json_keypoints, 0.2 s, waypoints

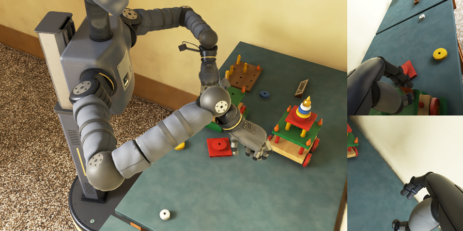R 559 -351 327, 0 0 -100, 100 0 0, 48, tips 15 16 124, 23 78 125, 6 79 125, -10 40 66, -21 39 59. L 411 70 146, 0 -8 -100, -19 98 -8, 7, tips 16 -37 124, 24 -58 125, 6 -59 125, -10 -43 56, -22 -42 51. Base. Camera 447 -990 1101, -10 69 -71, 99 15 0
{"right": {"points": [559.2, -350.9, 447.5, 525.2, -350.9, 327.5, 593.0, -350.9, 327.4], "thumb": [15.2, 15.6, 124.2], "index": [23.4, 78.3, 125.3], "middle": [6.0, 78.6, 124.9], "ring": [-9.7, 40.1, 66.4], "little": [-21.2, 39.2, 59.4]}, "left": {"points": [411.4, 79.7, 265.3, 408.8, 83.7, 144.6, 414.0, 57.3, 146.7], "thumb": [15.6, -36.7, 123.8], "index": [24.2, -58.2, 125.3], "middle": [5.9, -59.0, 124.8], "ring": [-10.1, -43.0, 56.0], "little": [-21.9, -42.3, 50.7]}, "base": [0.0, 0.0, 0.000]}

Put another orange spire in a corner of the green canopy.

{"right": {"points": [559.0, -350.5, 447.7, 525.0, -350.6, 327.7, 593.0, -350.6, 327.7], "thumb": [15.3, 15.5, 124.2], "index": [23.4, 78.3, 125.2], "middle": [6.0, 77.8, 125.4], "ring": [-9.8, 40.9, 66.1], "little": [-20.7, 39.2, 59.4]}, "left": {"points": [411.5, 79.7, 262.2, 409.7, 80.2, 141.8, 413.5, 60.7, 143.3], "thumb": [16.5, -42.4, 122.0], "index": [23.1, -53.3, 123.3], "middle": [5.9, -56.5, 124.5], "ring": [-10.2, -43.2, 55.9], "little": [-21.6, -42.3, 50.6]}, "base": [-0.1, 0.0, 0.000]}
